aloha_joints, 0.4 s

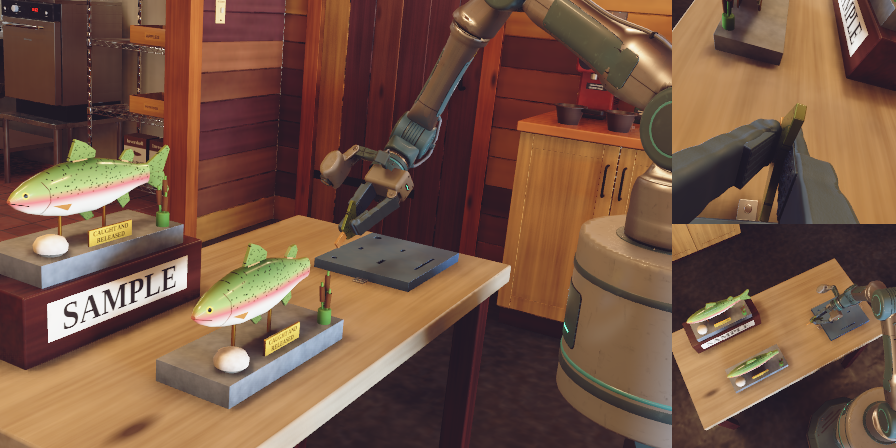R joints 35 56 95 59 60 30, 584 -157 118, 30 69 -65, 93 -37 4, 5. Torso joints 270. Base. Camera 218 1286 547, 25 -93 -27, -96 -28 8
[0.603, 0.980, 1.649, 1.034, 1.046, 0.527, 0.05, 0.270, 0.000, 0.000, 0.000]

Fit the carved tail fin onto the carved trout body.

[0.584, 1.046, 1.746, 1.295, 1.261, 0.328, 0.00, 0.270, 0.000, 0.000, 0.000]
